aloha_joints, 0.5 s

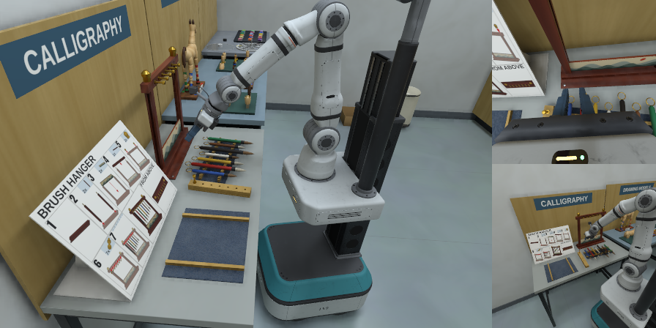R joints 1 0 131 -18 11 27, 544 -25 151, 62 -7 -78, -18 -98 -5, 20. Torso joints 328. Base. Camera 507 957 687, -14 -82 -56, -99 16 2
[0.025, 0.005, 2.278, -0.319, 0.190, 0.474, 0.18, 0.328, 0.000, 0.000, 0.000]

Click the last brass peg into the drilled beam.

[-0.171, 0.200, 2.087, -0.169, 0.578, 0.516, 0.18, 0.328, 0.000, 0.000, 0.000]
